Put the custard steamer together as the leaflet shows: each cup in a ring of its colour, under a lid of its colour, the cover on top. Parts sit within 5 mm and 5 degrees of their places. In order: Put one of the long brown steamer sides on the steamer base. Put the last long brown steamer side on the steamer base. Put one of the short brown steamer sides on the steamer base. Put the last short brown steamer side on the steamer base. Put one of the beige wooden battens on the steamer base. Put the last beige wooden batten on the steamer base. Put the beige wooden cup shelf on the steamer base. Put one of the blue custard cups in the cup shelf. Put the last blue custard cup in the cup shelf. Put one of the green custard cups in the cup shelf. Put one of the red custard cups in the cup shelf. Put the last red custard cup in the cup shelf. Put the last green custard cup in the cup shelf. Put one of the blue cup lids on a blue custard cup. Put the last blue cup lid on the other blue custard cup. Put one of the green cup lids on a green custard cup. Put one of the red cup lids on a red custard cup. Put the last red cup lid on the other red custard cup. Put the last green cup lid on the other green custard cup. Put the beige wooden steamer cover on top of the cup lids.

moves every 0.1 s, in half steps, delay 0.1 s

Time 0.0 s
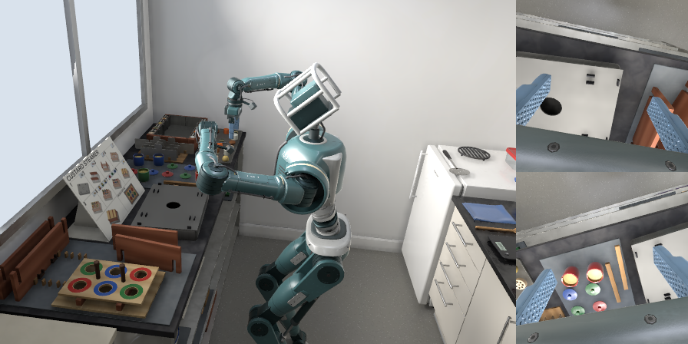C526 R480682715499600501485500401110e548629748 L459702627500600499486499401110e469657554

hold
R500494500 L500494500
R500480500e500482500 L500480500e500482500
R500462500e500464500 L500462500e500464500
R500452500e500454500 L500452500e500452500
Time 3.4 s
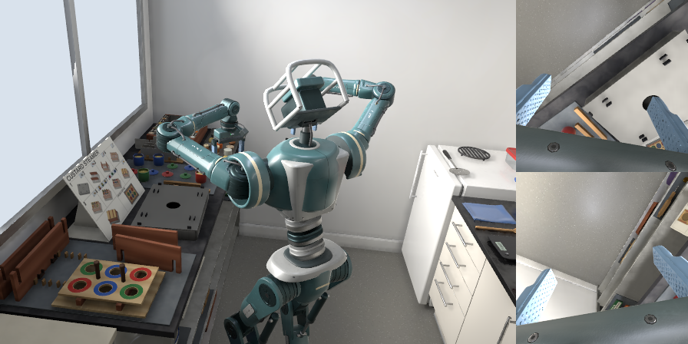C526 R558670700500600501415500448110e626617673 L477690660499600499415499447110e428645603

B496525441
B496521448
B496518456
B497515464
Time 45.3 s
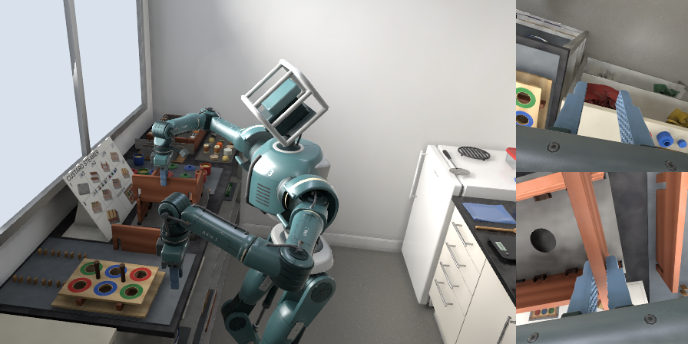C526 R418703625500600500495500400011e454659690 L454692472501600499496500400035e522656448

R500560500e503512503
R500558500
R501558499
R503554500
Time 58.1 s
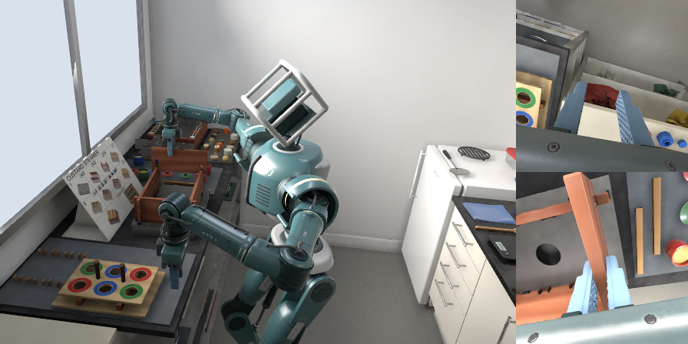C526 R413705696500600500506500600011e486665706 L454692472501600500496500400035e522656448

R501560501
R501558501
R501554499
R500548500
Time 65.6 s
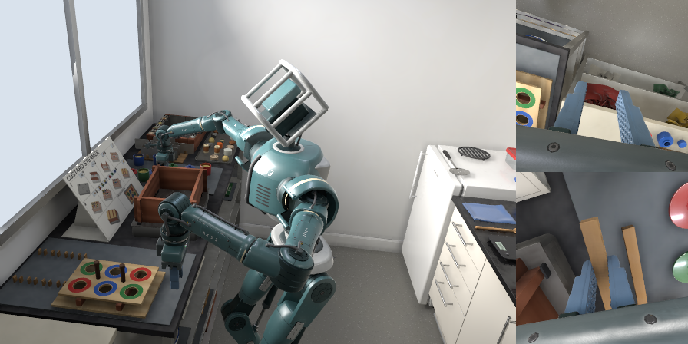C526 R401740719500600500515501599015e470664700 L455692472501600499496500400035e522656448

R504394484500502500500
R507402473500504500500
R511424455500508500500
R513448436500510497500
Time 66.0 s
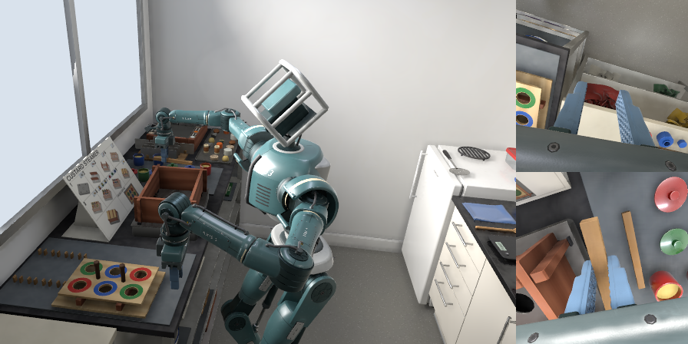C526 R403719715499600500517500598015e476663703 L454692472501600499496500400035e522656448

R517462418500512497500
R520468404499514499500
R524474397499516499500
R526480395499518499500
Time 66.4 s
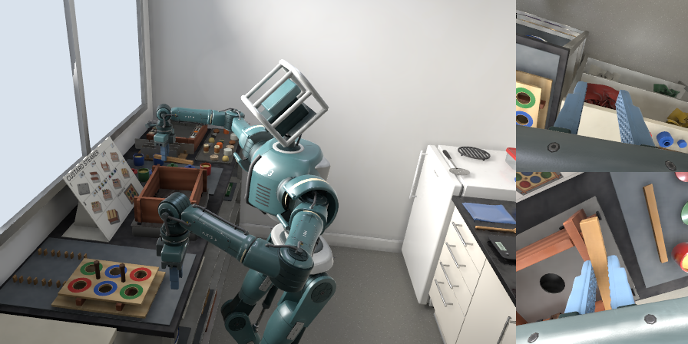C526 R406711698500600500527500596015e480664705 L454692472501600499496500400035e522656448

R523488398499516499500
R522494408499514499500
R514504432497510500500
R509514458497506500500
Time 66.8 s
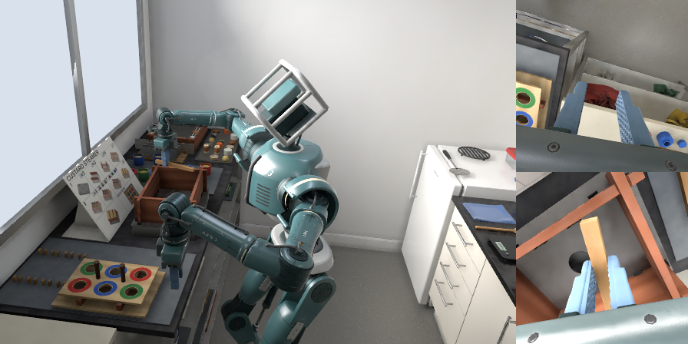C526 R411708678500600500537500593015e481664705 L454692472501600499496500400035e522656448

R504530479499504499500
R501538490
R500526497
R500510500
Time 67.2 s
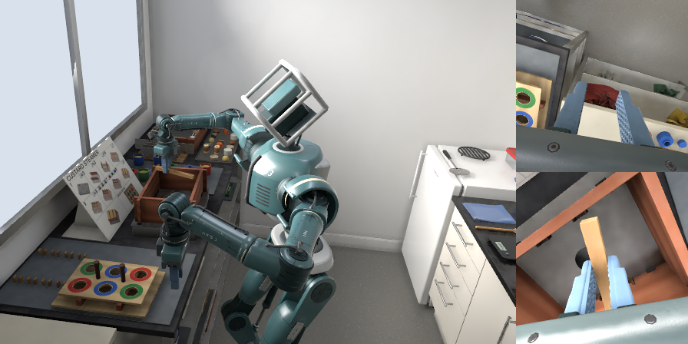C526 R412714674500600500539500592015e480663704 L454692472501600499496500400035e522656448

hold
hold
R501518501
R501536501500498500500
R499550499500490500500
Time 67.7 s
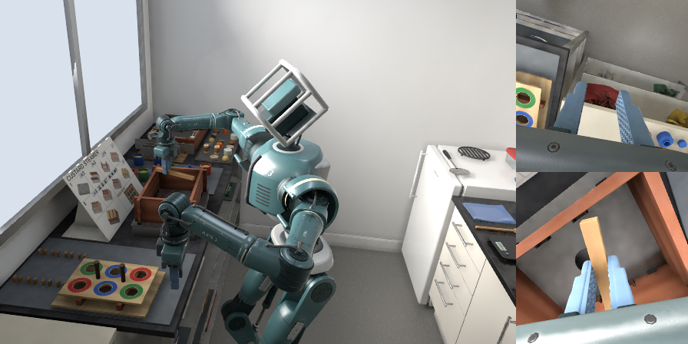C526 R412716674500600500539500592015e480664704 L454692472501600500496500400035e522656448

R499554496499480501500
R497554492500474503500
R499550490501470501500
R497546489500468500500
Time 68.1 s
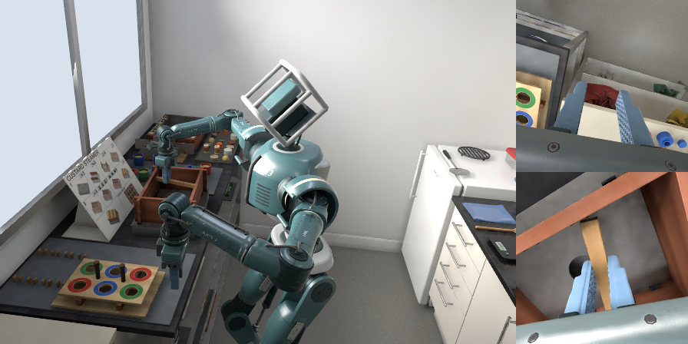C526 R412727673500600500528500596015e480664704 L454692472501600499496500400035e522656448

R499544490500468500500
R499538493500478500500
R499530496500488500500
R500516497
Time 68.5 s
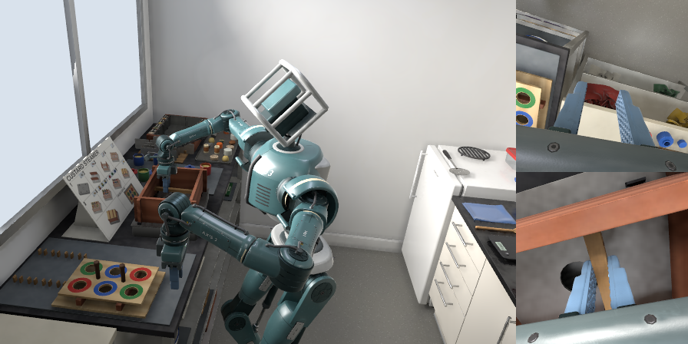C526 R411736671500600500508500600015e477664703 L454692472501600499496500400035e522656448

R500506500500498500500
hold
R500500500
hold
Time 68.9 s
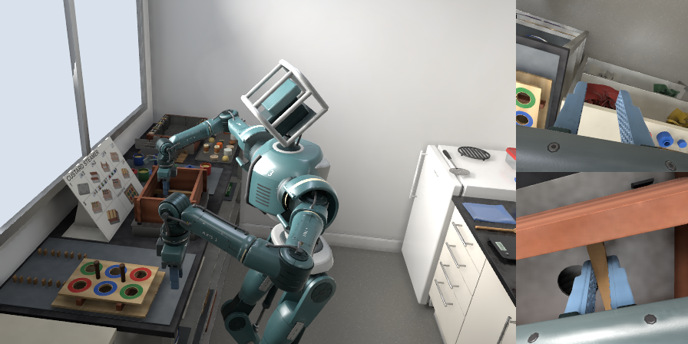C526 R411738671500600500505500600015e476664703 L454692472501600499496500400035e522656448

R500508500
R500518500
R500524500
R500522500
hold
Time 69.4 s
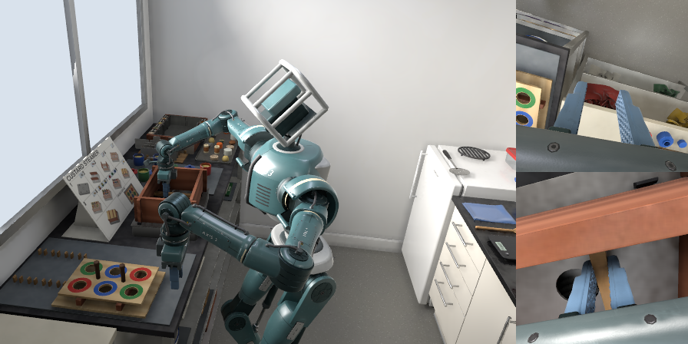C526 R411742671500600500505500600015e475664702 L454692472501600499496500400035e522656448

R500504500
hold
hold
R500502500500500500513
R500496500
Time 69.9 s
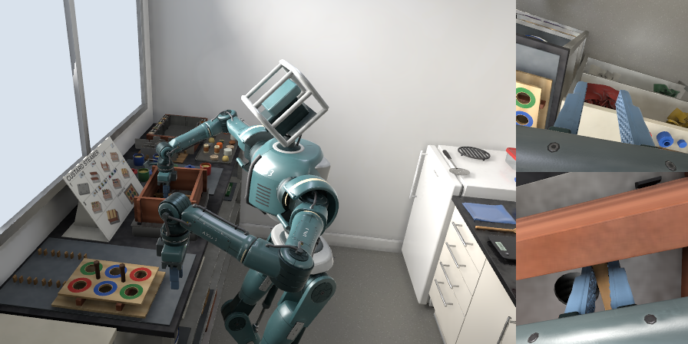C526 R411743671500600500505500600015e475664702 L455692472501600500496500400035e522656448

R500474500
R499446499
R499418501
R500400506500500500508
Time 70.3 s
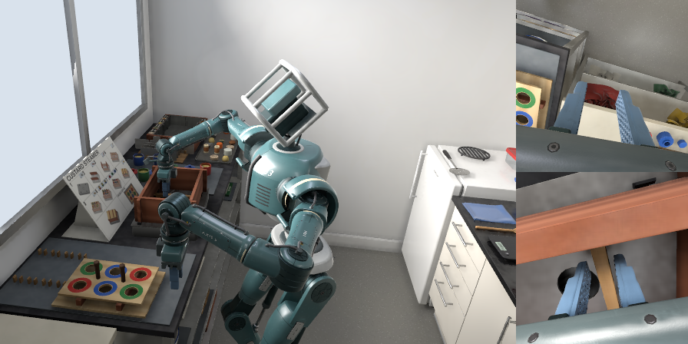C526 R411737671500600500505500600028e476664703 L454692472501600499496500400035e522656448

R500392511
R500398523
R500428540
R498462558501502499500
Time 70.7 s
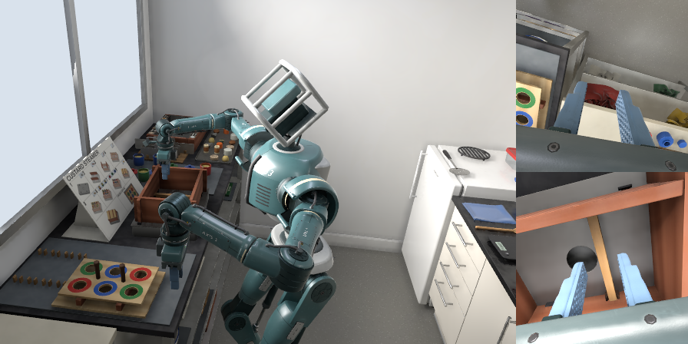C526 R411716674499600500505500600036e480663704 L454692472501600500496500400035e522656448

R500490582501504499500
R498508600500504500500
R500520610
R500526610500502500500e516506501
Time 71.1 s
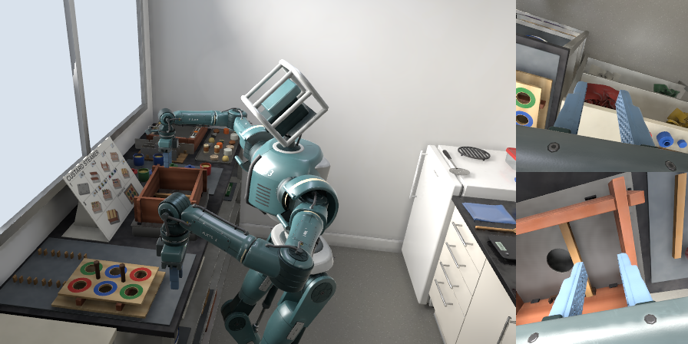C526 R411712689500600500507500600036e484663706 L454692472501600500496500400035e522656448

R498534609e508506500
R498540606501504501500e499504499
R498544600e490500496
R498548592501502501500e484498496
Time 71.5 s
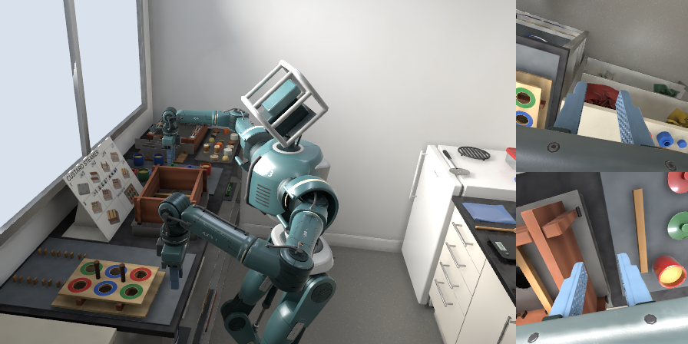C526 R411719712500600499509501600036e485664706 L454692472501600500496500400035e522657448

R498558569501502501500e480498494
R498574547e476500493
R498586527e473502490
R500588514
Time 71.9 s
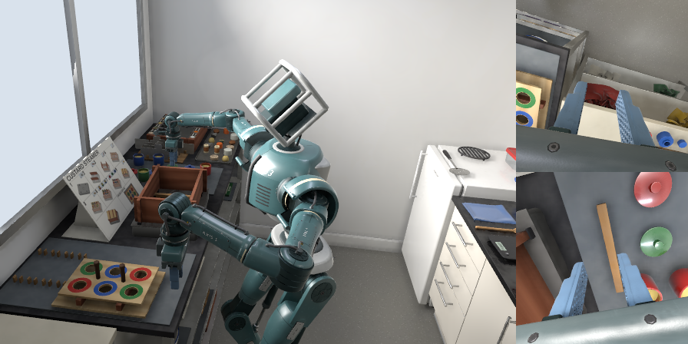C526 R411731727500600499511501599036e481664705 L454692472501600499496500400035e522656448

R500576506
R500558500
R499532499
R500510500
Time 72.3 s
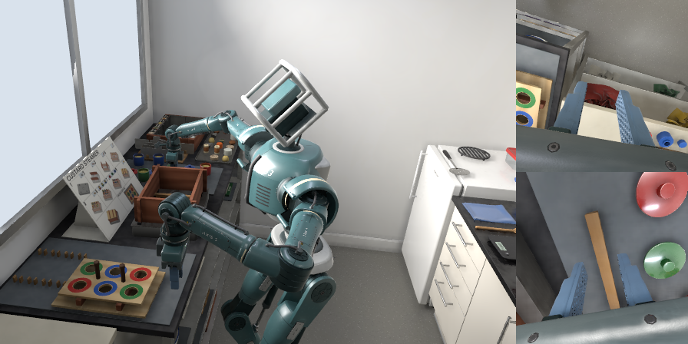C526 R410748729500600500510500599036e475665702 L454692472501600499496500400035e522656448

hold
hold
R500520497
R500538497
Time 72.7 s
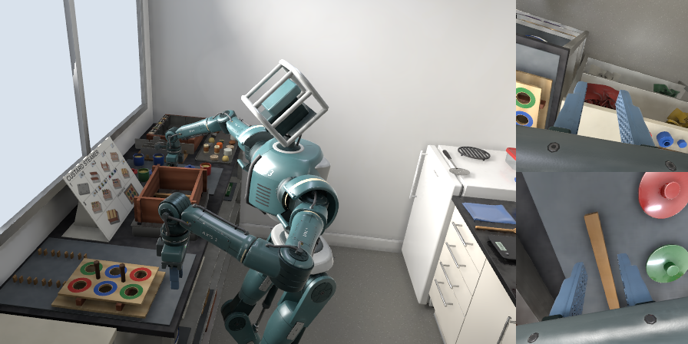C526 R410748729499600500510500599036e475665702 L454692472501600499496500400035e522656448

R499544499
R500536500
R500524500
R500510500500500500464
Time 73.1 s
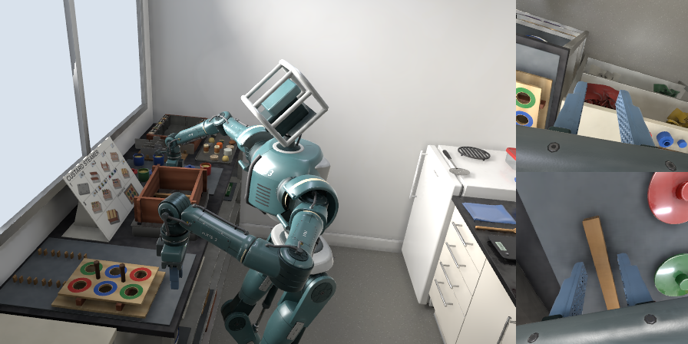C526 R410757729499600500510500599036e470667700 L454692472501600499496500400035e522656448

hold
R500502500
hold
hold
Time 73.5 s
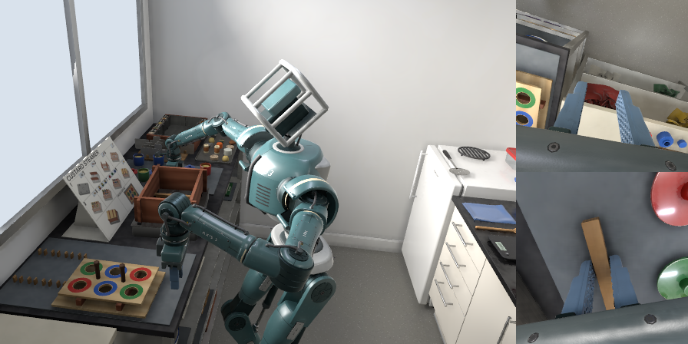C526 R410757729499600500510500599016e470667700 L454692472501600499496500400035e522656448

hold
hold
R500478500
R501450499
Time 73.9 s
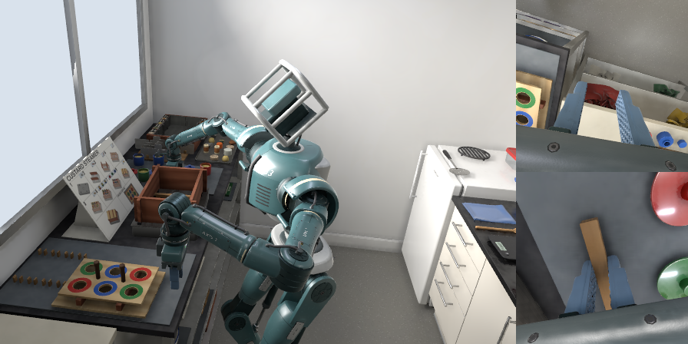C526 R410757729499600500510500599015e470667700 L454692472501600499496500400035e522656448

R501420493500502500500
R500402486
R499396473500504500500
R500398460499504499500e538500510
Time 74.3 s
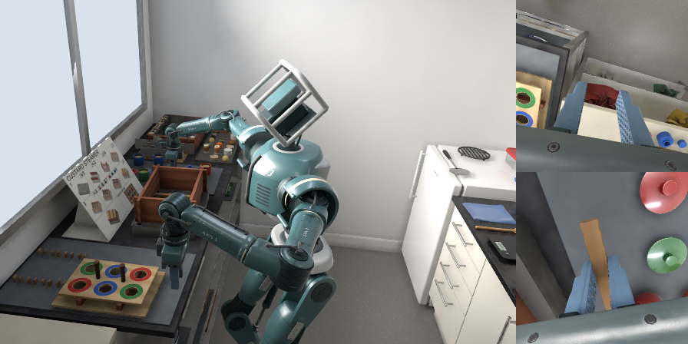C526 R410740727499600500511500599015e478664704 L454692472501600499496500400035e522656448

R500406446499506499500e530504507
R500416432500508500500e524504504
R500428418500510500500e514502503
R499440408499510499500
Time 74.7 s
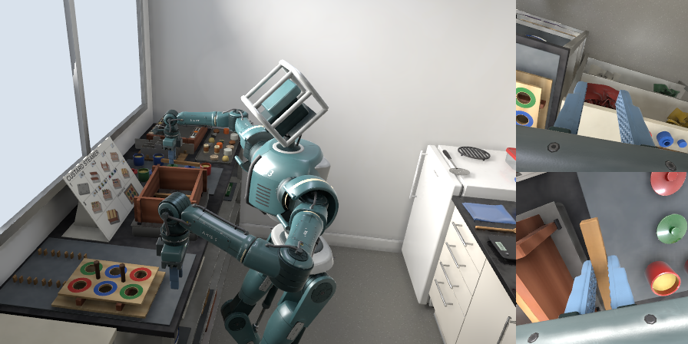C526 R411721715499600500516500599015e485664706 L454692472501600499496500400035e522657448

R498454401499510499500
R499464397499512499500
R500472393499512499500
R500474393499512499500
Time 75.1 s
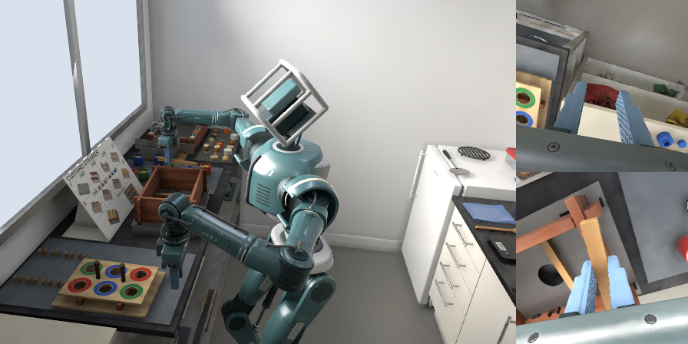C526 R411711691499600500525500597015e484664706 L454692472501600499496499400035e522656448

R500476393499512499500
R499476391500512500500
R499478391500512500500
R500484395499512499500
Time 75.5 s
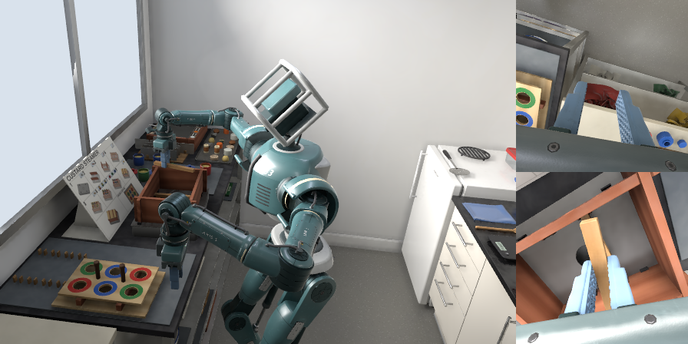C526 R411706671499600501533500595015e479662704 L454692472501600499496499400035e522656448

R500508409499512499500
R500534429497508500500
R499548459499504501500
R500546483
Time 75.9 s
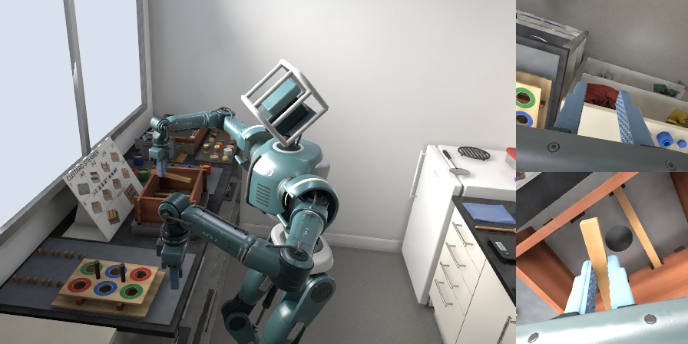C526 R411710654500600500539500592015e470661700 L454692472501600499496500400035e522656448

R501530496
hold
hold
hold
R497516500501500499500
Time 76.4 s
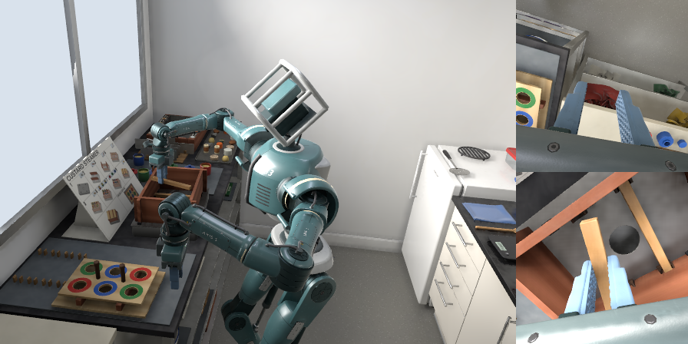C526 R411715653499600500539500592015e469662700 L454692472501600499496500400035e522656448

R497536500
R497550497501492499500
R499554496501482499500
R499552493500472500500
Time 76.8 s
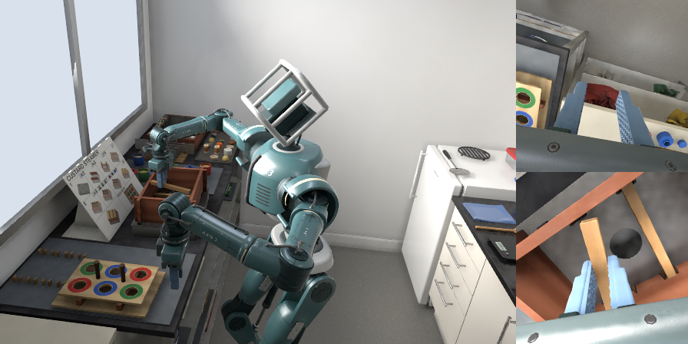C526 R410722653500600501536499593015e468663699 L454692472501600499496500400035e522656448

R499550490500468500500
R497546489500468500500
R497544489500470500500
R499538493500478500500
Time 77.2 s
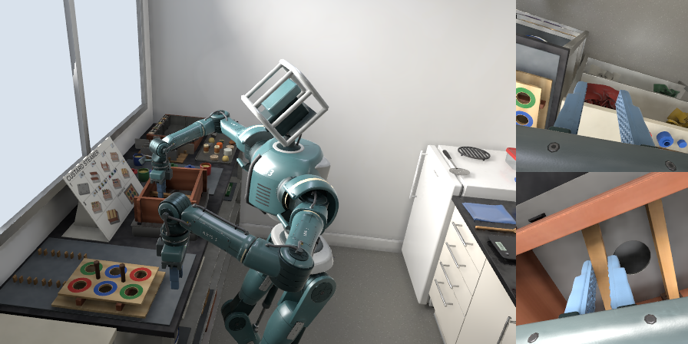C526 R410731651500600501517499599015e466664698 L454692472501600499496500400035e522656448

R499530496500488500500e492498497
R499516499e493496499
Re499498499
R500500500
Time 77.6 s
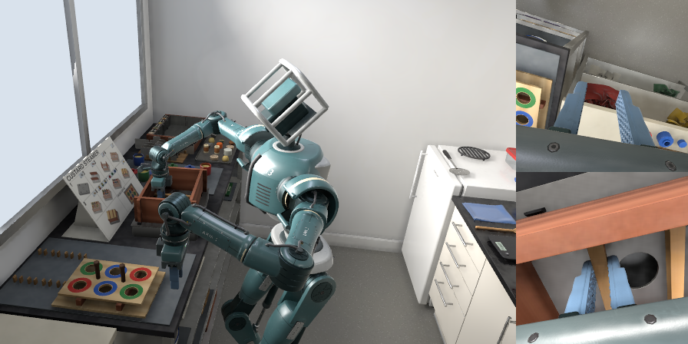C526 R409738650500600501506499600015e464664697 L454692472501600499496499400035e522656448

hold
R500502500
R501510499499498501500
R503518500
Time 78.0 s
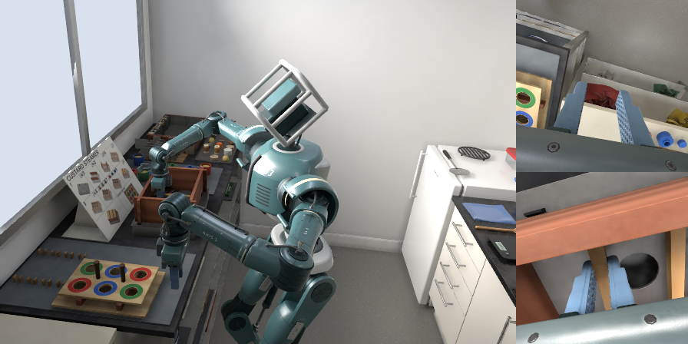C526 R409738650500600501506499600015e464664697 L454692472501600499496500400035e522656448

R503522500
R500520500
R500514500
hold
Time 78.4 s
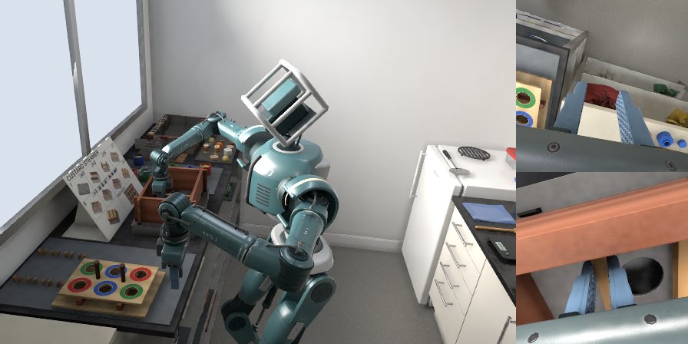C526 R410742650500600501506499600015e463665696 L454692472501600499496500400035e522656448

hold
R500500500500500500513
R500496500
R500474500
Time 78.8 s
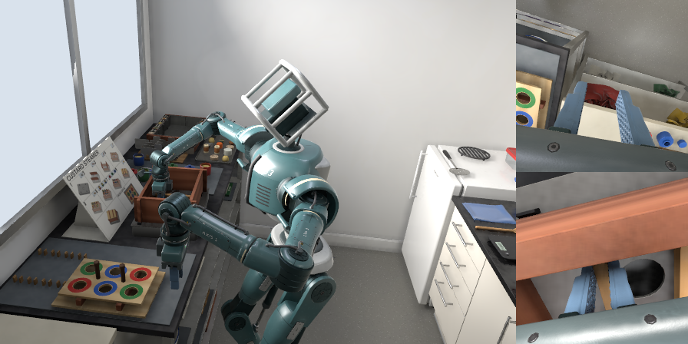C526 R410743650500600501505499600023e463665697 L454692472501600499496500400035e522656448

R500446497
R499414490500496500500
R497396477500492500516
R495394452500480500500
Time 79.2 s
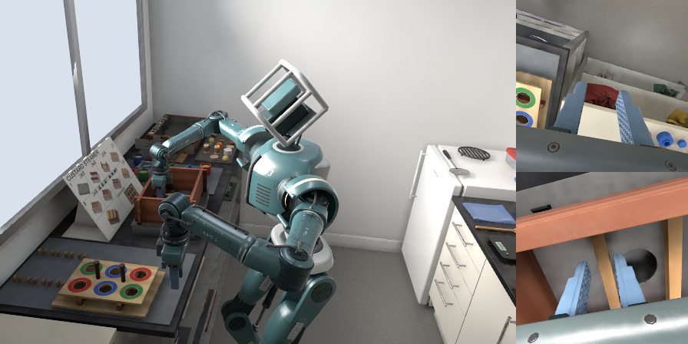C526 R410732649499600501505499600028e465663697 L454692472501600499496500400035e522656448

R492408424500470500500e453476467
R490438397501460499500e432474452
R489466381501456499500e420474433
R488490374500452497500
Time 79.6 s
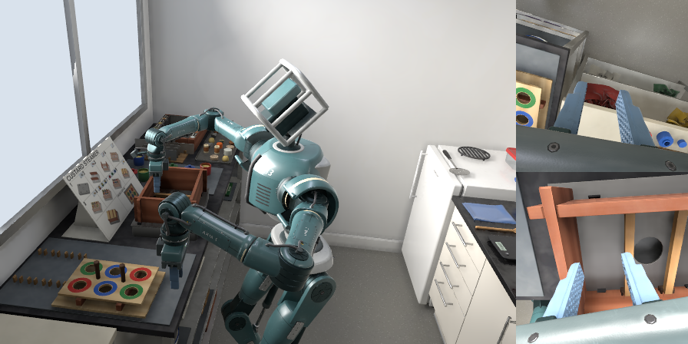C526 R408713634499600500485499599044e456659692 L454692472501600499496499400035e522656448

R485498371499452499500
R488504371497452500500
R488506371499452501500
R486508373500450500500
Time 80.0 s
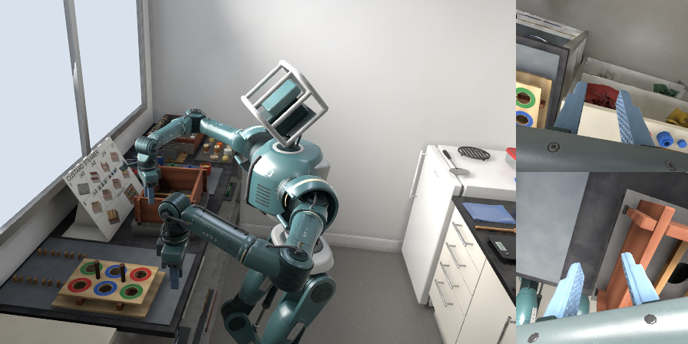C526 R406712608500600500452500588044e440656674 L454692472501600499496499400035e522657448

R485506371500450500500
R486506370497452500500
R486504370497452500500
R486506373499452501500e479498377
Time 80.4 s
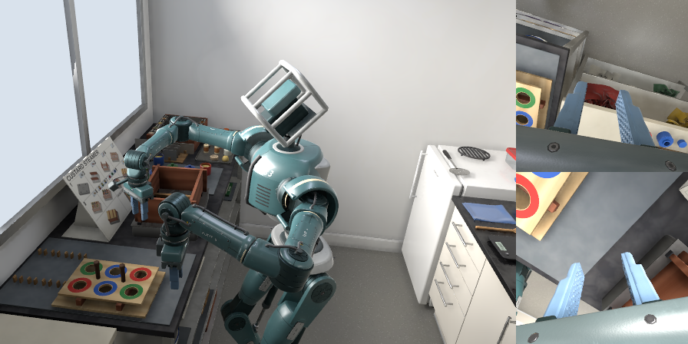C526 R403713580500600500424500565044e430657650 L454692472501600499496499400035e522657448

R486506373499452501500
R485504371499452501500
R486508375499452501500
R489518395499460501500
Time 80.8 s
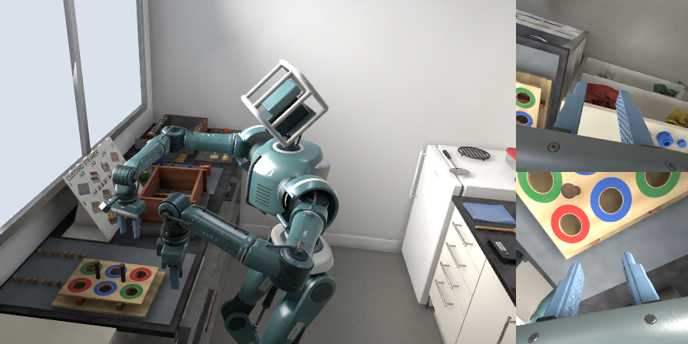C526 R401715554501600500406501535044e427657623 L454692472501600499496499400035e522656448

R490530422499470501500
R492540458499482501500
R494544486
R496530499
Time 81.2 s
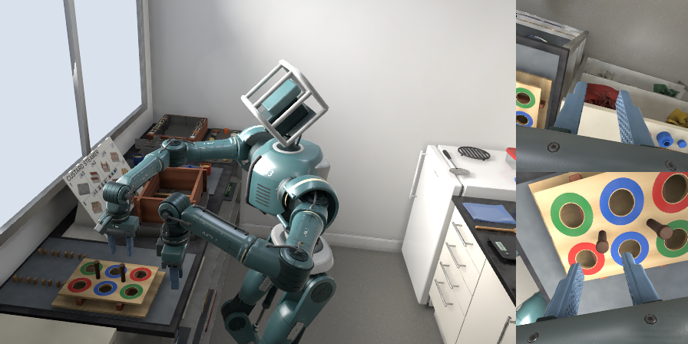C526 R400720536501600500401501513044e432662604 L455692472501600499496499400035e522656448

hold
R500500500
hold
R499502501
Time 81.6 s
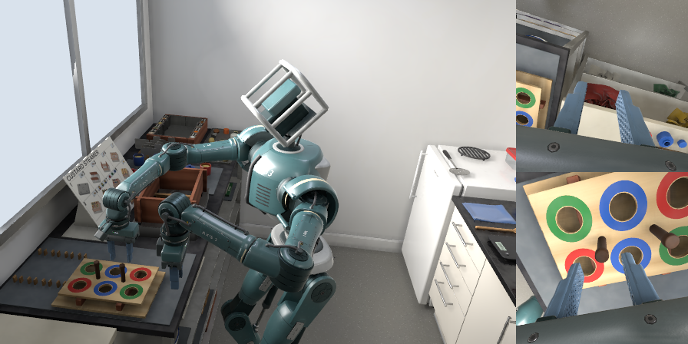C526 R399724536500600499401501512044e432664604 L454692472501600499496500400035e522656448

R500514500
R500532500
R500550500
R500558500
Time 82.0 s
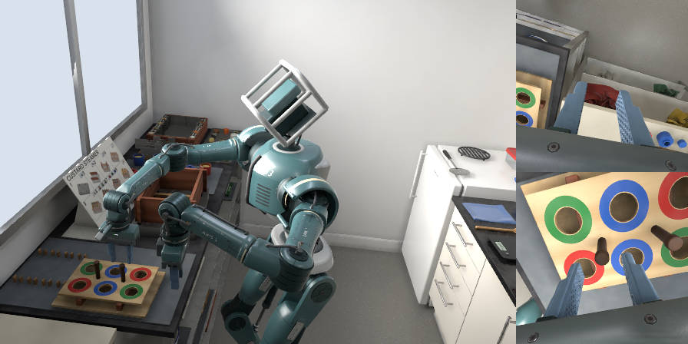C526 R399728536500600499401500513044e432667603 L454692472501600499496500400035e522656448

R500548500
R503534500
R500518500
R500510500501500501460
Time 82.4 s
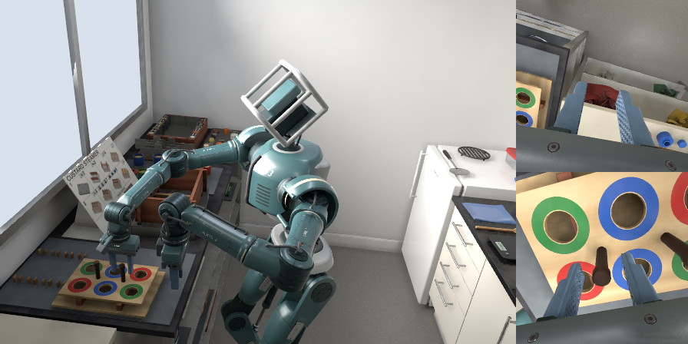C526 R399737536500600499401500513044e433670602 L454692472501600499496500400035e522656448

R500502500501500501460
R500502500500500500460
hold
hold
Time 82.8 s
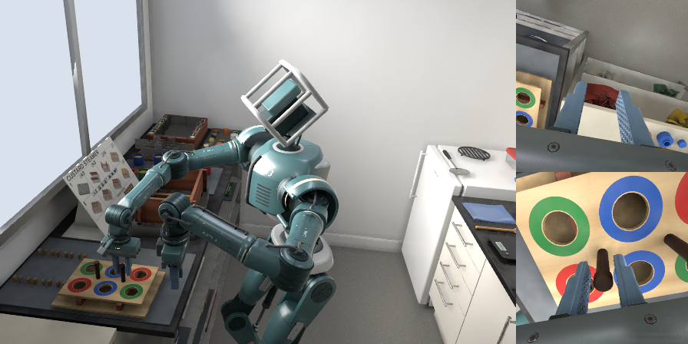C526 R399738536500600500401500513022e433671602 L454692472501600499496500400035e522656448

hold
hold
hold
R500480500
R500456503
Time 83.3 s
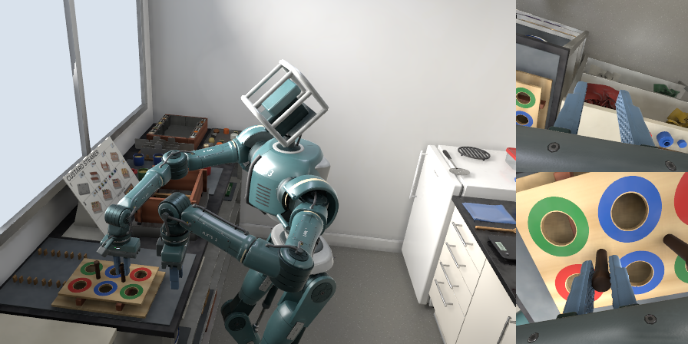C526 R399738536500600500401500513017e433670602 L454692472501600500496500400035e522657448

R500428508499504501500
R503412517500508500500
R507404535500514500500
R511408554500520500500
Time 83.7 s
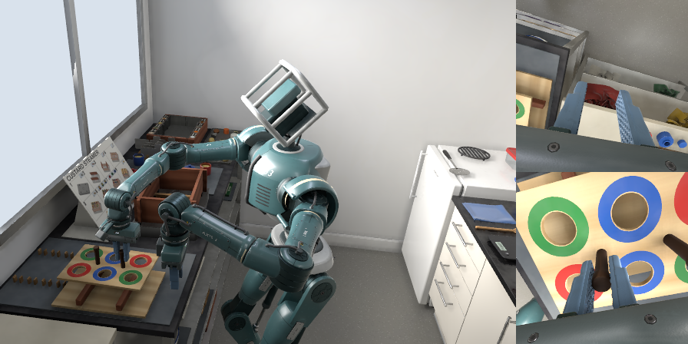C526 R400720540500600499402500518017e430661609 L454692472501600500496500400035e522656448

R515424581500530500500
R519440599501538499500
R521460615501544499500
R524474620501546499500
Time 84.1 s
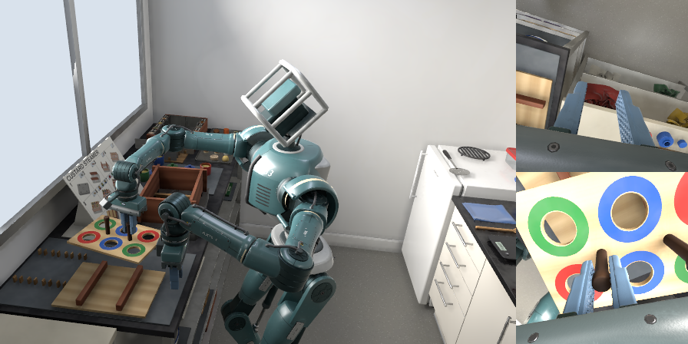C526 R403708556499600499408500538017e427655624 L454692472501600500496500400035e522657448

R525484625500546500500
R525488625500546500500
R522488625501548499500e534494616
R522488625501548499500e543492612
